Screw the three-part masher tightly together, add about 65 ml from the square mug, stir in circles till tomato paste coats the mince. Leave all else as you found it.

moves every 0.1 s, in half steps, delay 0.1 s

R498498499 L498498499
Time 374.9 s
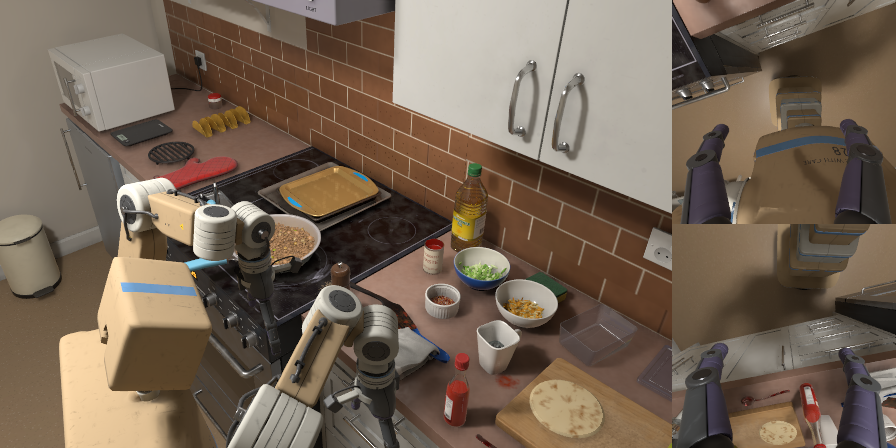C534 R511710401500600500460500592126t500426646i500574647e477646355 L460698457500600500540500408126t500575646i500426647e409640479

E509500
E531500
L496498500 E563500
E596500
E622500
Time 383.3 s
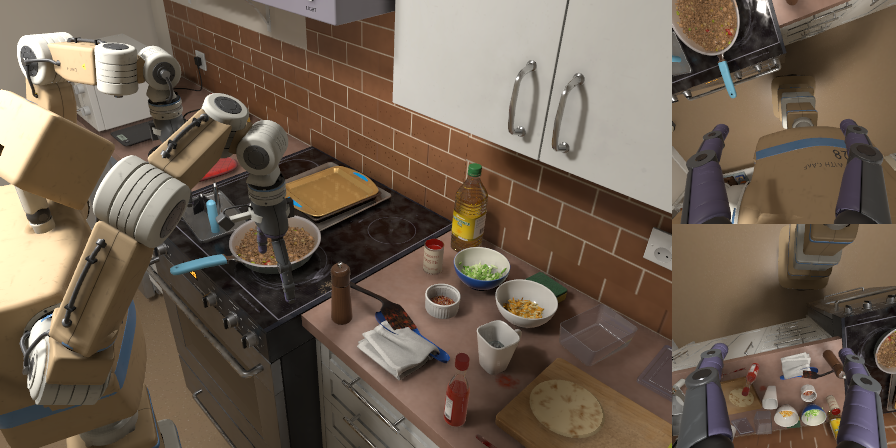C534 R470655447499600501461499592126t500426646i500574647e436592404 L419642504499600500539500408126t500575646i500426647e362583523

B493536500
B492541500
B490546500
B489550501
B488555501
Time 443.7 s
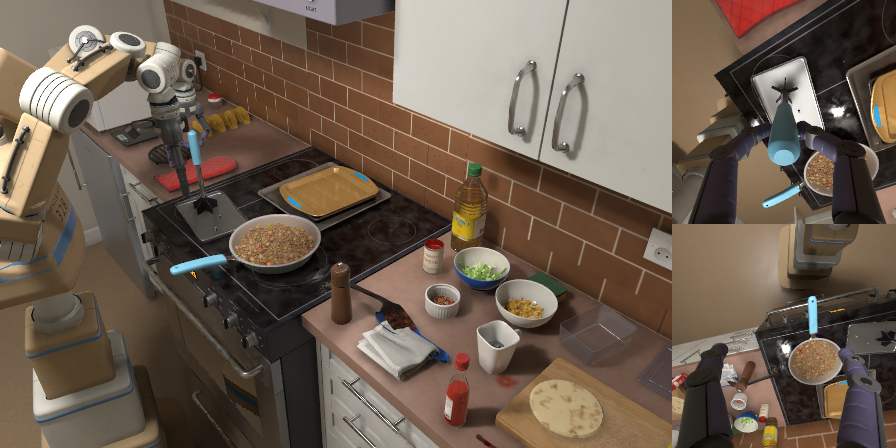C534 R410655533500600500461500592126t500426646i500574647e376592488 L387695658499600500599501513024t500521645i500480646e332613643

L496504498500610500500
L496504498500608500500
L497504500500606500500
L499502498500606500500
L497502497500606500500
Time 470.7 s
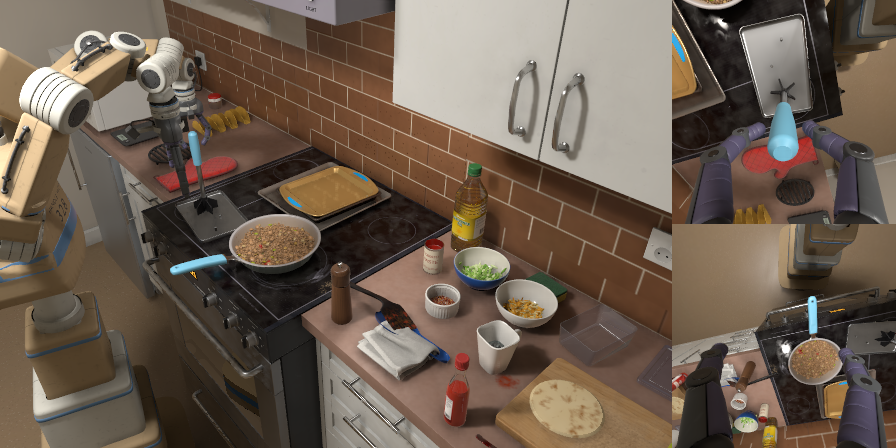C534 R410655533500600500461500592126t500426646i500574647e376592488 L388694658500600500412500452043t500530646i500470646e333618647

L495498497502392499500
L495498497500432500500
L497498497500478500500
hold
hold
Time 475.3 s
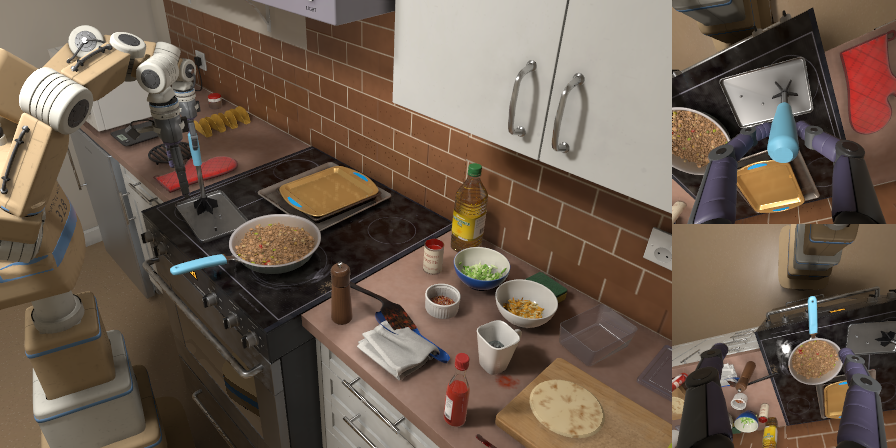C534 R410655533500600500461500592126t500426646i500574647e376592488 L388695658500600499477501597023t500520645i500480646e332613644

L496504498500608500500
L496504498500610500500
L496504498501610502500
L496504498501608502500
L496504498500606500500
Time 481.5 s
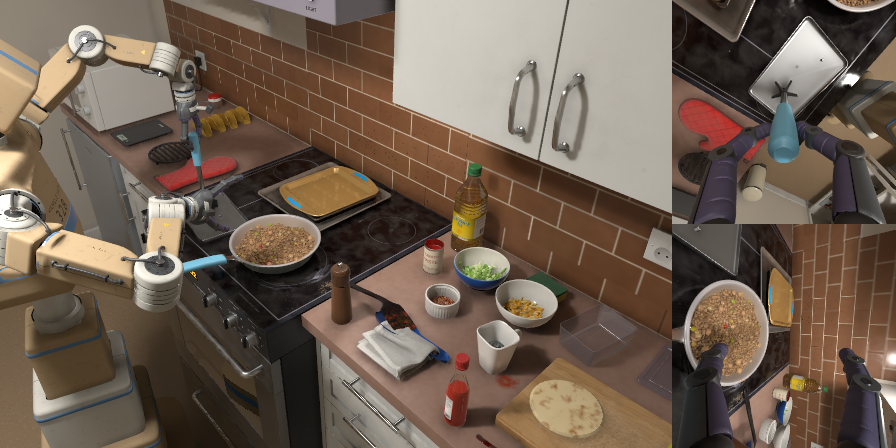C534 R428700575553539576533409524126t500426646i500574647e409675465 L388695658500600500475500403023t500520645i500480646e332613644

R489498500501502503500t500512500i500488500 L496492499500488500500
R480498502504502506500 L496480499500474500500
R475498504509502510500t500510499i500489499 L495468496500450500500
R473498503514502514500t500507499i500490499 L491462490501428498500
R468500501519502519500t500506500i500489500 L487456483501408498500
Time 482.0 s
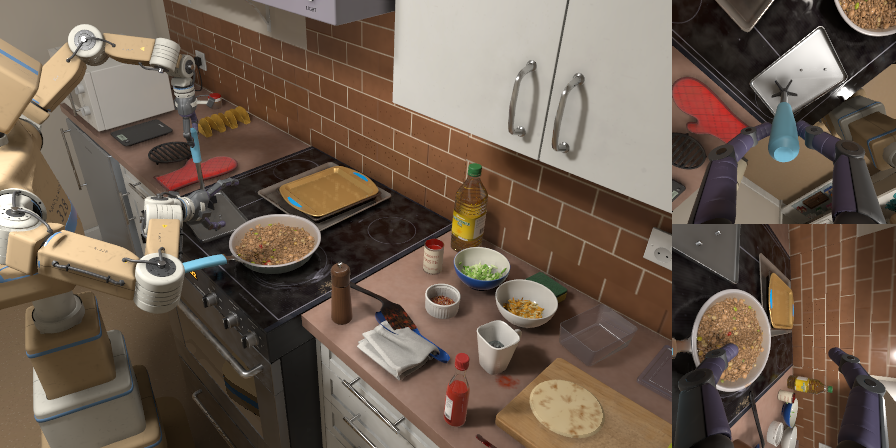C534 R425700576552538577538410519105t500439646i500560647e409677466 L388691658500600500503500400024t500520645i500480646e332612643

R463500502521502524500t500506500i500488500 L483454477500394500500
R460500505521502524500t500506500i500495500 L481458470499388502500e498488487
R458500506521502524500t500507500i500495500 L478462465497386501500e490478486
R456500506519502526500t500508500i500496500 L476466460500386500500e484474486
R454500505519502526500t500500501i500493500 L475466457500386500500e483474483
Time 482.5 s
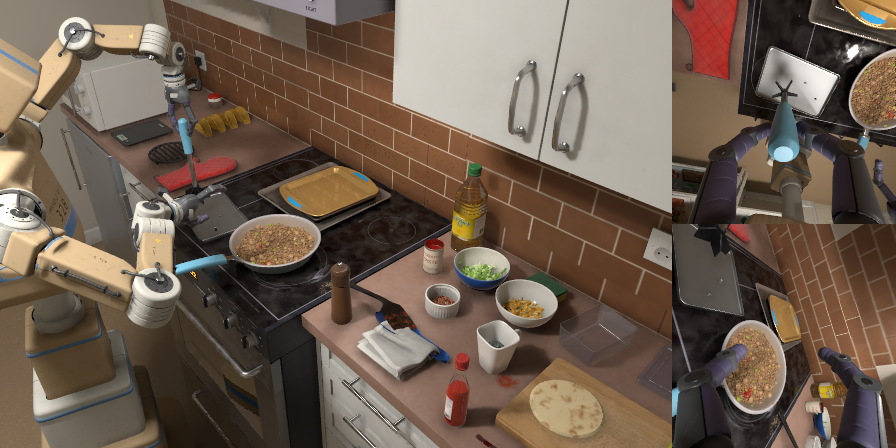C534 R414701577545534582559419501082t500449646i500548647e405685464 L383680651500600500587500450024t500520645i500480646e328608642

R451502506520502526500t500511500i500476497 L478466454498384499500e488476481
R451502508520502526500t500502500i500499500 L485470452498384499500e493478476
R451502508520502528500t500502499i500506500 L492472451497384501500e497480471
R451504506518500527500t500498500 L495474447497386501500e502484469
R451504506518500527500 L498476446500386500500e507488468
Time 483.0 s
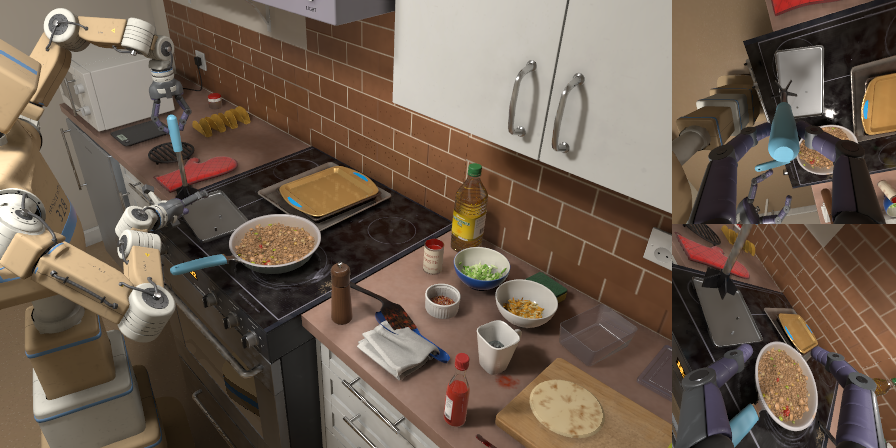C534 R401702580538530587578438487071t500455646i500542646e400695465 L380672638500600500584500554024t500520645i500480646e323601637

R451506506518500527500 L501476448500384500500e510490465
R455506508516500527500 L508478448498386499500e513492464
R459510509515500529500 L512480447498384499500e516492461
R464518511517498531500 L512482447500384500500e518496460
R471524511515498529500 L512484449500386500500e518498460
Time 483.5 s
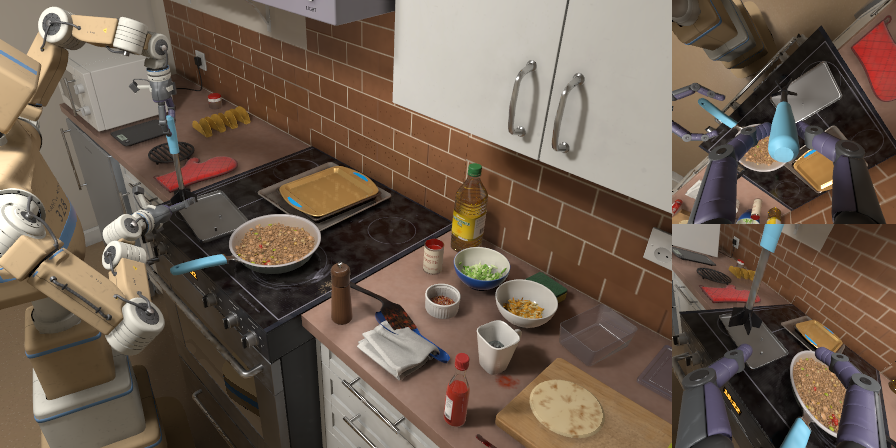C534 R389704582531525592591464480074t500455646i500545646e391705466 L382667624500600500491500600024t500520645i500480646e324597628

R473526512515498531500 L513486450498384499500e519502458
R477524511513498530500 L515486452498386499500e516502459
R485522507512498527500 L513488458498398499500e516502461
R494518506509498522500 L509490467500418500500e515506469
R497518508507498515500 L507492473500440500500e514508473
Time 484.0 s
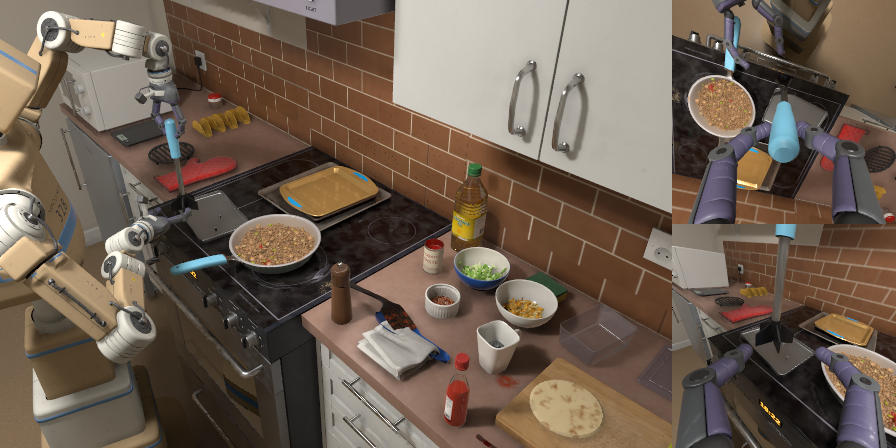C534 R384711585523521595597493478074t500455646i500545646e387710465 L387664611500600500411500545024t500520645i500480646e328597617

R498516506503500510500 L506492477501462498500t500487495i500517494e508504477
R497508503501500504500 L500494487501484498500e505504487
L497496497498496499500e504504495
hold
hold
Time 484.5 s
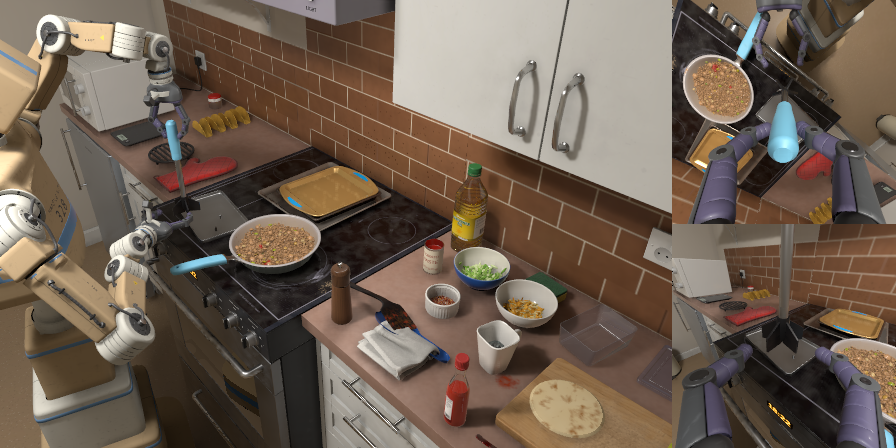C534 R384714586521520596598500479074t500455646i500545646e386710465 L388663607500600500402500522024t500520645i500480646e330597613

hold
R496498499
L496498501
L495498502
hold
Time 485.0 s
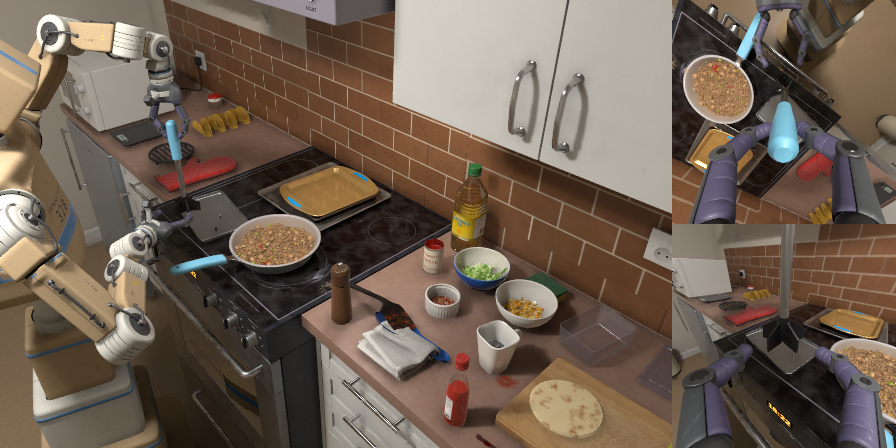C534 R384714586521520596598500479074t500455646i500545646e386710465 L388663607500600500402500522024t500520645i500480646e330597613

hold
hold
hold
hold
hold
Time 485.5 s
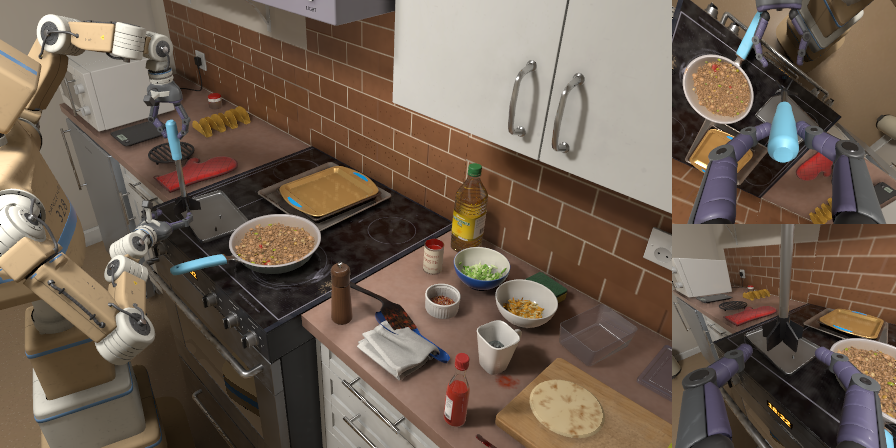C534 R384714586521520596598500479074t500455646i500545646e386710465 L388663607500600500402500522024t500520645i500480646e330597613

hold
hold
hold
hold
hold
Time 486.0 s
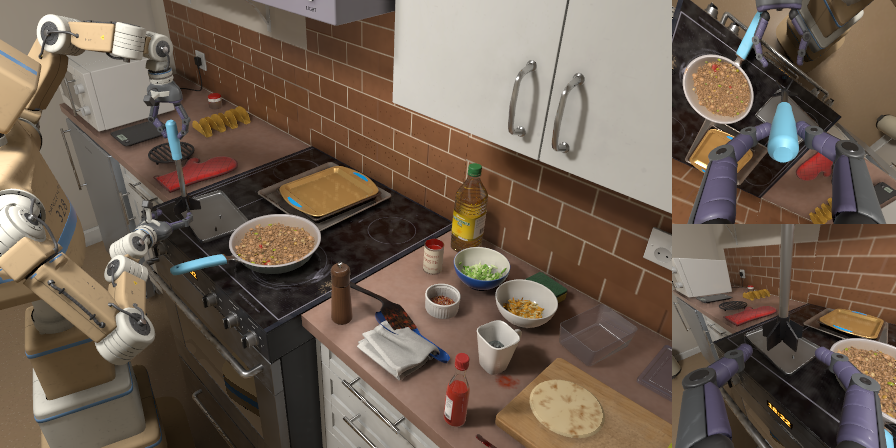C534 R384714586521520596598500479074t500455646i500545646e386710465 L388663607500600500402500522024t500520645i500480646e330597613

R500502517t500503500i500496501
R505504535t500504499i500493500
R507508547t500514498i500478497e509498546
R507510553t500505500i500494500
R507508553t500499501i500504501
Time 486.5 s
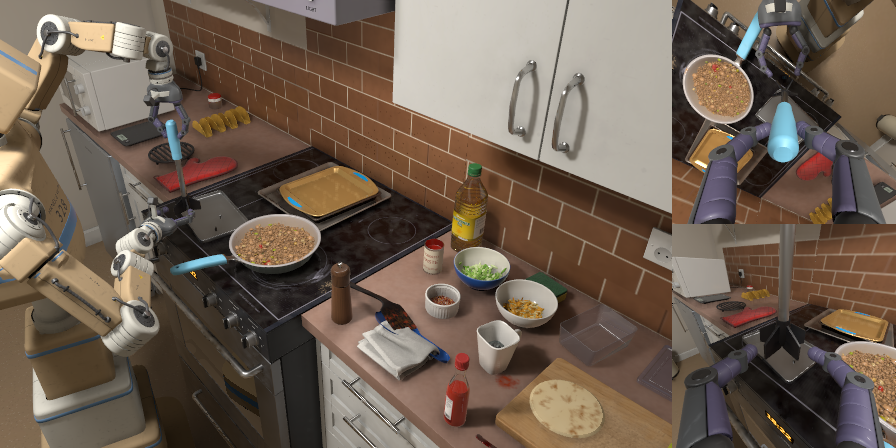C534 R386716594521520596598500479051t500464645i500532645e387711471 L388663607500600500402500522024t500520645i500480646e330597613

R506506542t500495501
R503506535
R501504528
R501500515
hold
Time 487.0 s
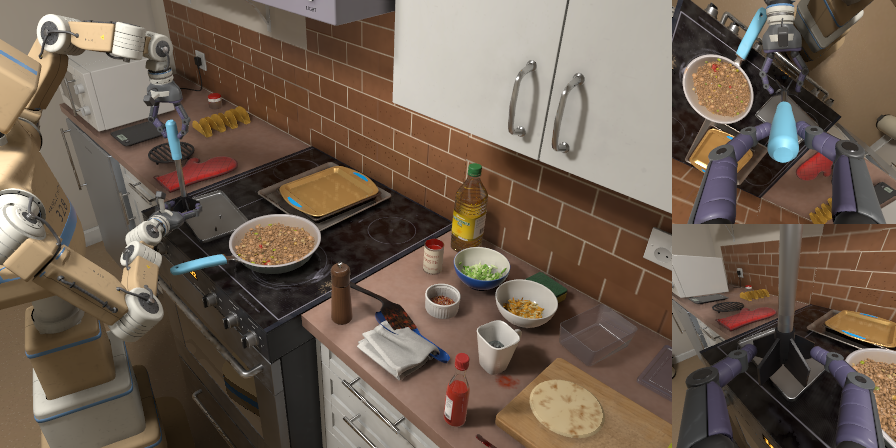C534 R388718605521520596598500479063t500460646i500539647e386711482 L388663607500600500402500522024t500520645i500480646e330597613

R498498499
hold
hold
hold
hold
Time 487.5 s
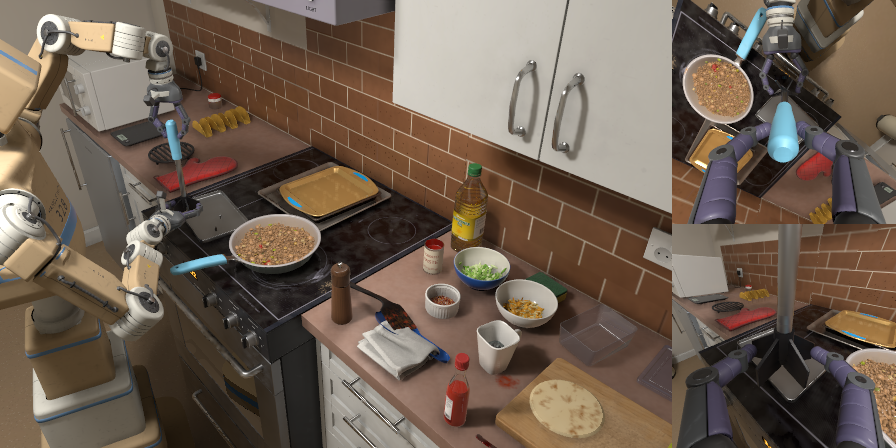C534 R388719605521520596598500479063t500460646i500539647e386711482 L388663607500600500402500522024t500520645i500480646e330597613

hold
hold
hold
hold
hold
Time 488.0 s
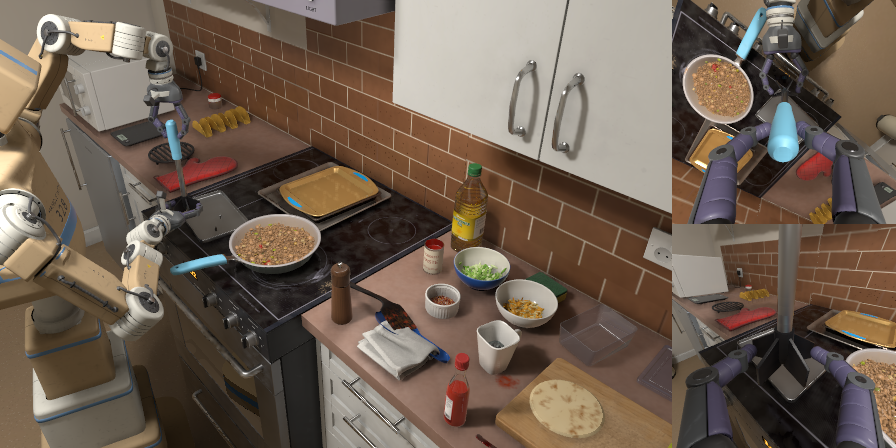C534 R388719605521520596598500479063t500460646i500539647e386711482 L388663607500600500402500522024t500520645i500480646e330597613

hold
hold
hold
hold
hold
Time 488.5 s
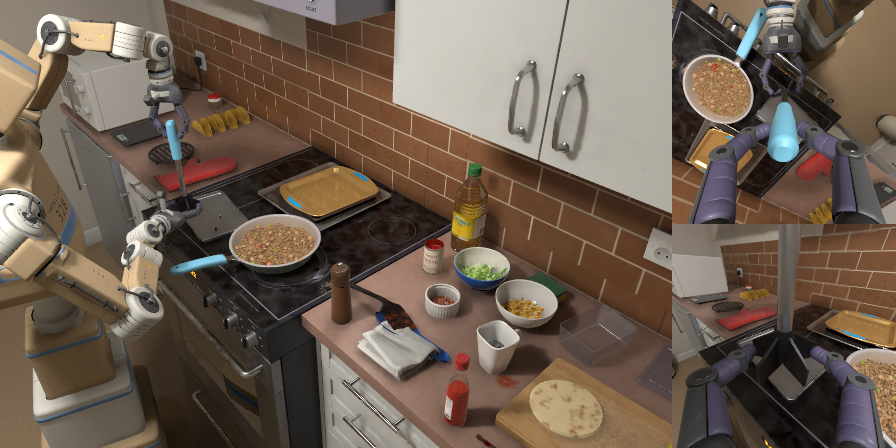C534 R388719605521520596598500479063t500460646i500539647e386711482 L388663607500600500402500522024t500520645i500480646e330597613

hold
hold
hold
Rt500501500i500499500
Rt500505500i500495500 Lt500478491i500531486
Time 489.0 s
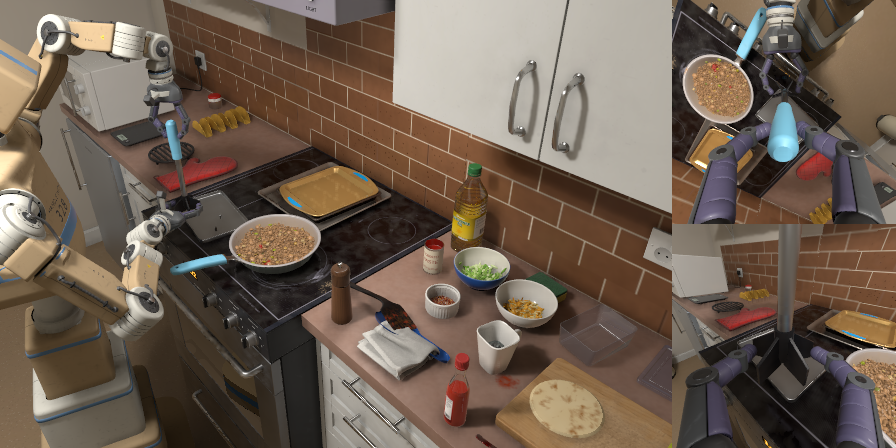C534 R388719605521520596598500479063t500460646i500539647e386711482 L388663607500600500402500522024t500520645i500480646e330597613

Lt500470484i500542475
Rt500505500i500495500 Lt500469484i500543474
Rt500505500i500495500
Rt500505500i500495500 Li500543474
Rt500505500i500494500
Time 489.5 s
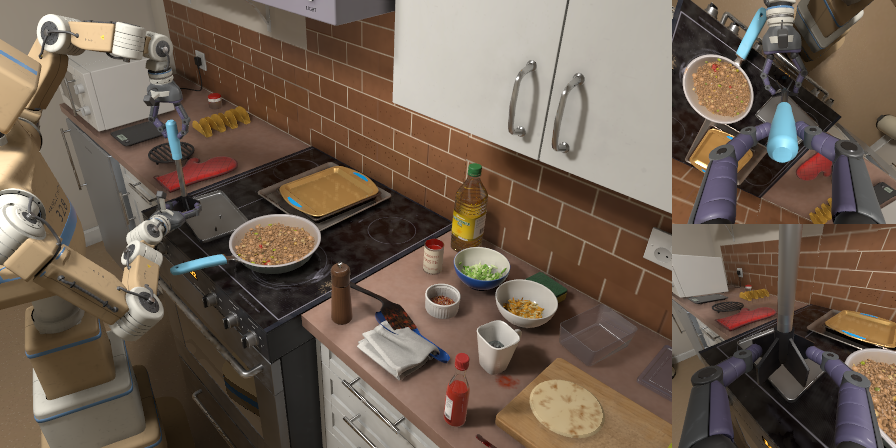C534 R388719605521520596598500479050t500467646i500533647e386711482 L388663607500600500402500522022t500519645i500480646e330597613

Rt500505500i500494500
Rt500505500i500494500
Rt500505500i500494500
Rt500505500i500494500
Rt500505500i500494500
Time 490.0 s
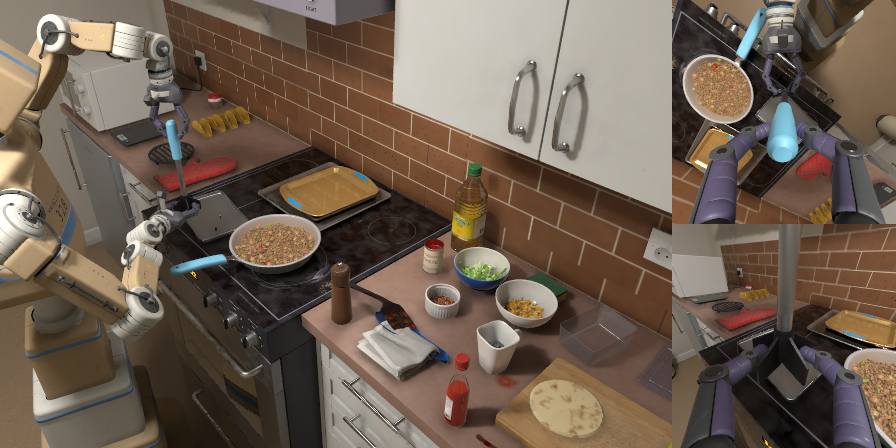C534 R388719605521520596598500479033t500475646i500524647e386711482 L388663607500600500402500522022t500519645i500480646e330597613

Rt500505500i500494500
Rt500501500i500494500
Rt500499500i500494500
Ri500494500
Ri500494500
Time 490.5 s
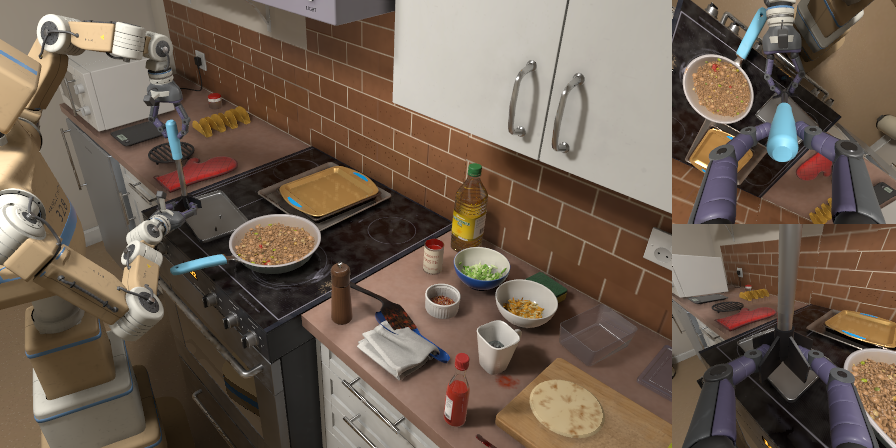C534 R388719605521520596598500479022t500478646i500516647e386711482 L388663607500600500402500522022t500519645i500480646e330597613

Ri500493499
Rt500508498i500489496
Rt500521492i500473485
Rt500531484i500460472
Rt500531483i500457468
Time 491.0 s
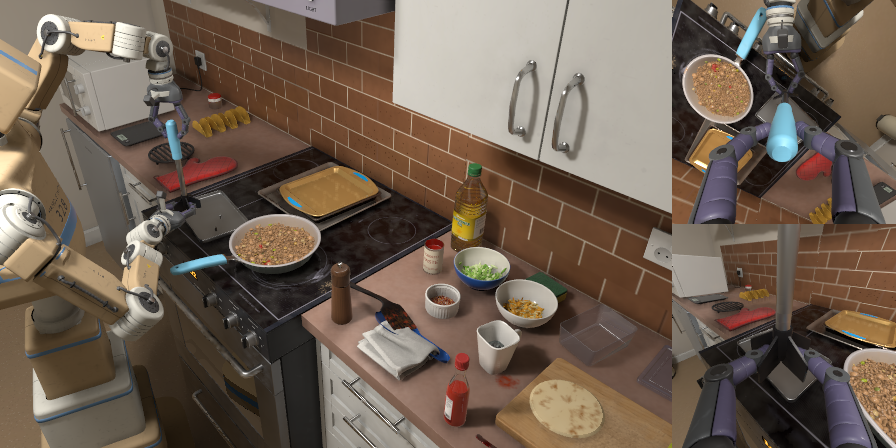C534 R388719605521520596598500479015t500481645i500512647e386711482 L388663607500600500402500522022t500519645i500480646e330597613

Rt500529485i500456468
Ri500457469
hold
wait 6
L496498499500508500500
L496498499500518500500
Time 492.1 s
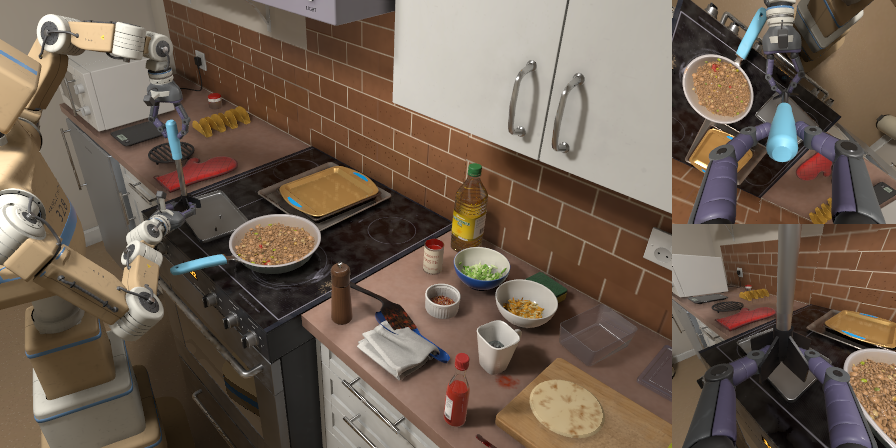C534 R388719605521520596598500479013t500483644i500512646e386711482 L388663607500600500402500522022t500519645i500480646e330597613

L496498499500530500500
L496498501500540500500
Rt500527487i500456468 L496498501501546498500
L496498499501546498500
L496496499500548500500
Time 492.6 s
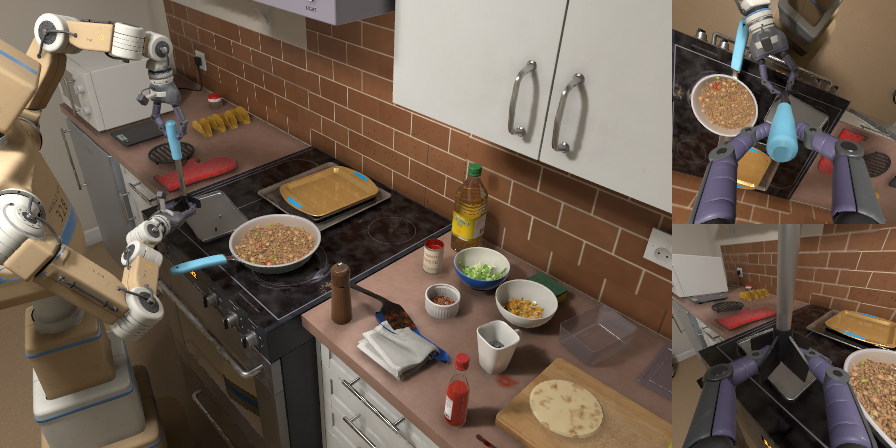C534 R388719605521520596598500479013t500483644i500512646e386711482 L388663607500600500414500550022t500519645i500480646e328596613

L498498499500548500500
L498498499500546500500
L496498499500546500500
L496498499500546500500
L496496501500548500500
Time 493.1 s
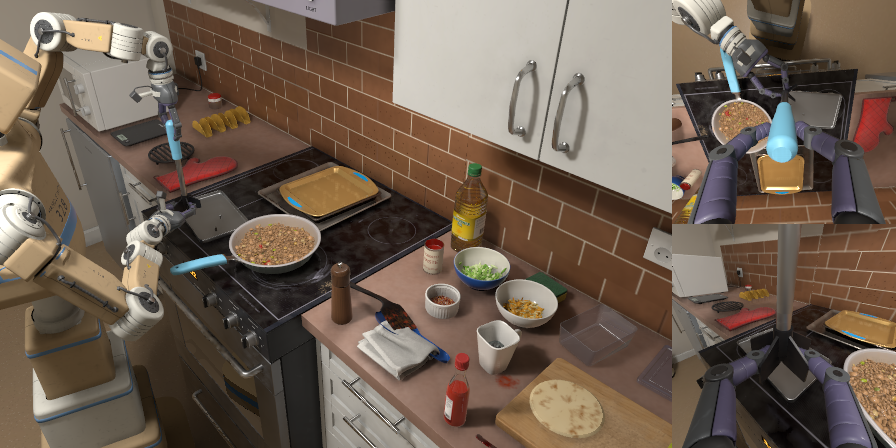C534 R388719605521520596598500479013t500483644i500512646e386711482 L388663607500600500444500583022t500519645i500480646e327595612

L496496499498546499500e506504502
L496498499498546499500
L498498499500546500500
L496498499500548500500e508504496
L496496499500546500500
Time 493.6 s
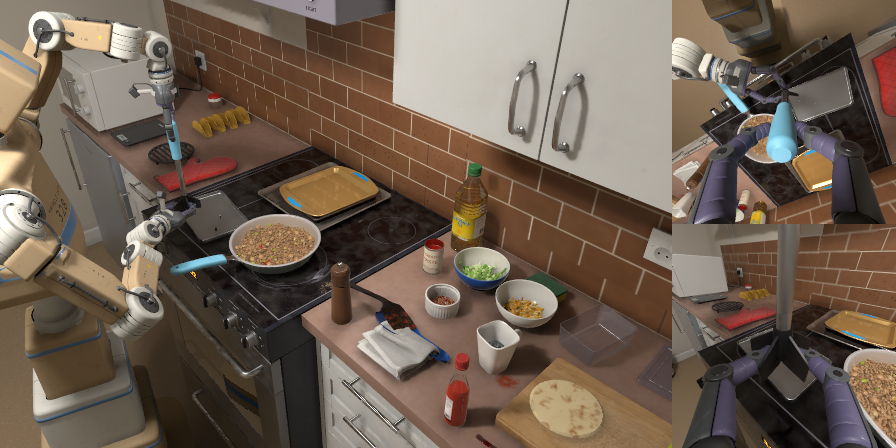C534 R388719605521520596598500479013t500483644i500512646e386711482 L388663607500600500486500599022t500519645i500480646e326594612

L496498499500548500500
L496498499500548500500e504502499
L496496501500546500500
L498498499500546500500e504506499
L496498499500546500500
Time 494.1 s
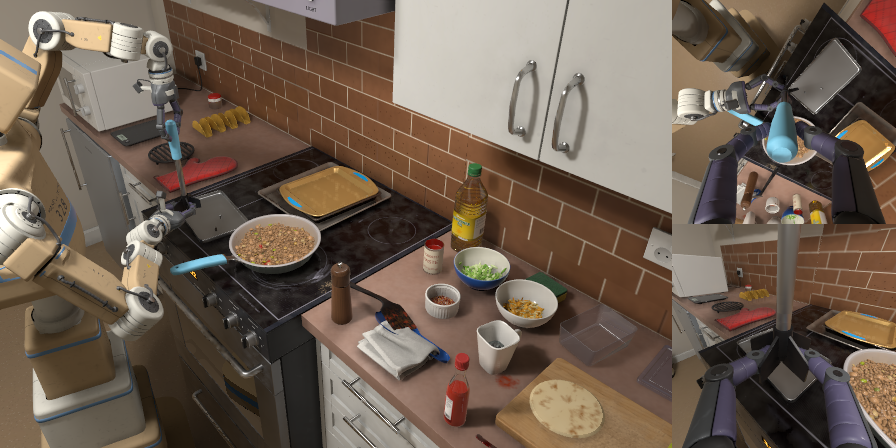C534 R388719605521520596598500479013t500483644i500512646e386711482 L388663607499600500531501595022t500519645i500480646e326594612

Ri500456467 L496496499500546500500e507506498
L496496499501546498500
L496498499500546500500
L496498501500548500500e505504498
L496498499500548500500
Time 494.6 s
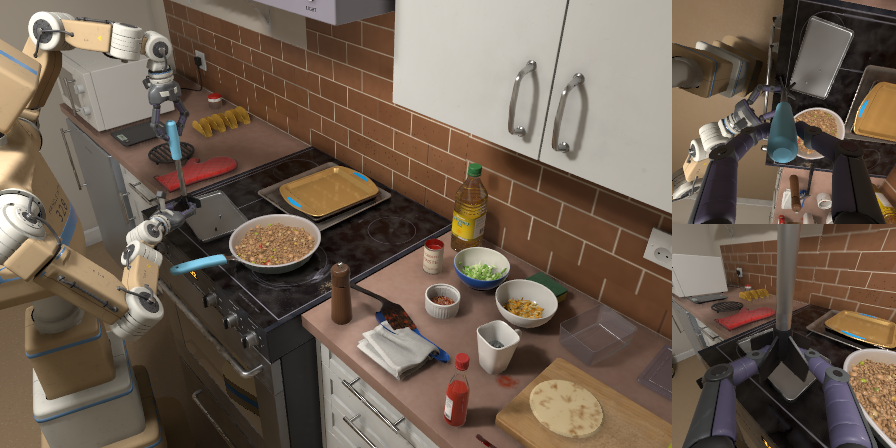C534 R388719605521520596598500478013t500483644i500512646e386711482 L388663607499600500568501573022t500519645i500480646e326594612

L498498499500548500500
L496496499500548500500e504502499
L496496499501546498500
L496498499501548498500e506504500
L496498501500548500500
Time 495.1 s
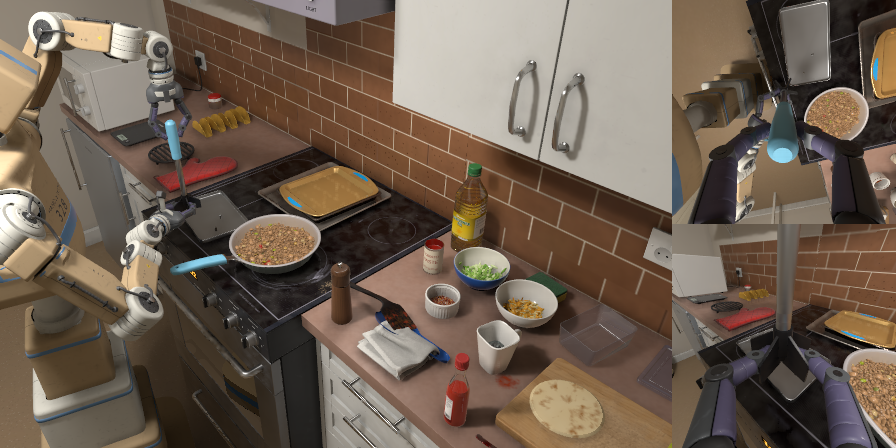C534 R388719605521520596598500478013t500483644i500512646e386711482 L388663607500600500593500536022t500519645i500480646e326594612

L498496499500540500500
L496496499500530500500
R498498499500500500500 L496498501500488500500
hold
hold
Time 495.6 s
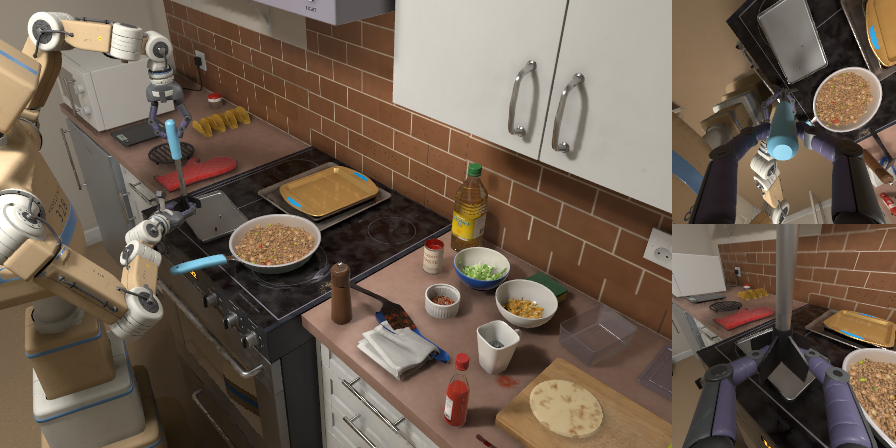C534 R388719605523521595597499477013t500483644i500512646e386712483 L388663607499600500599501515022t500519645i500480646e326594611

hold
hold
Lt500484494i500525490
Ri500456466 L496498499t500499500i500501500
Lt500502500i500498500
